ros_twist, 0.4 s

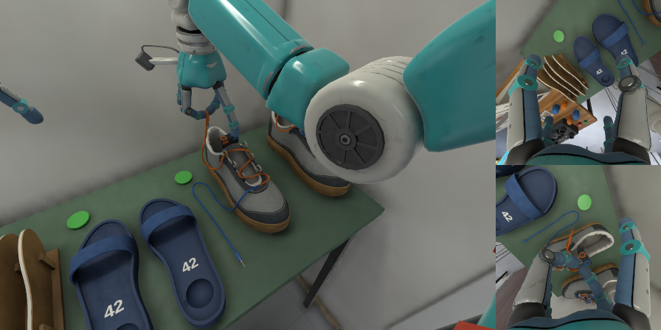R 511 -217 208, 5 0 -100, 25 -97 1, 1, tips 0 -7 112, 76 0 122, 0 7 112, -75 0 122. L 480 88 312, 0 0 -100, 0 -100 0, 126, tips 0 73 123, 73 0 123, 0 -73 123, -73 0 123. Base. Head -36 44. Camera 143 -48 462, 58 -42 -70, -59 -81 0

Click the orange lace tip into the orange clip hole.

right_twist: {linear: {x: -0.002, y: -0.062, z: -0.069}, angular: {x: 0.01, y: 0.09, z: 0.02}}
right_gripper: {position: 0.000}
right_thumb: {thumb_x: 0.000, thumb_y: 0.000, thumb_z: 0.000}
right_index: {index_x: 0.000, index_y: 0.000, index_z: 0.000}
right_middle: {middle_x: 0.000, middle_y: 0.000, middle_z: 0.000}
right_ring: {ring_x: 0.000, ring_y: 0.000, ring_z: 0.000}
left_twist: {linear: {x: 0.000, y: 0.000, z: 0.000}, angular: {x: 0.00, y: 0.00, z: 0.00}}
left_gripper: {position: 0.126}
left_thumb: {thumb_x: 0.000, thumb_y: 0.000, thumb_z: 0.000}
left_index: {index_x: 0.000, index_y: 0.000, index_z: 0.000}
left_middle: {middle_x: 0.000, middle_y: 0.000, middle_z: 0.000}
left_ring: {ring_x: 0.000, ring_y: 0.000, ring_z: 0.000}
cmd_vel: {linear: {x: 0.000, y: 0.000}, angular: {z: 0.000}}
head: {pan: 0.00, tilt: 0.00}
